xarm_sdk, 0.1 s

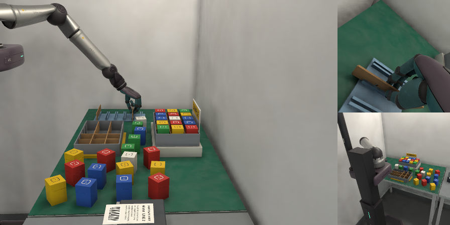R 596 338 42, 0 0 -100, 100 2 0, 1, tips 15 37 125, 24 53 126, 7 53 125, -10 40 66, -21 40 59. Base. Camera 667 -1239 520, 7 95 -29, 100 -6 3
arm.set_servo_cartesian([596.3, 338.0, 42.2, 180.0, 0.2, 91.1])
arm.set_gripper_position(7)
arm.move_thumb(15.2, 37.1, 124.6)
arm.move_index(24.0, 52.6, 125.6)
arm.move_middle(6.6, 53.1, 125.3)
arm.move_ring(-9.7, 40.1, 65.9)
arm.move_little(-21.5, 39.6, 59.3)
base.move(0.0, 0.0, 0.0)

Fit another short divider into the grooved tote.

arm.set_servo_cartesian([596.2, 338.0, 42.9, 180.0, 0.2, 91.1])
arm.set_gripper_position(0)
arm.move_thumb(16.2, 48.2, 120.9)
arm.move_index(22.9, 49.1, 124.3)
arm.move_middle(5.7, 49.8, 122.7)
arm.move_ring(-9.7, 40.2, 62.9)
arm.move_little(-21.0, 39.6, 56.2)
base.move(-0.1, 0.1, 0.0)
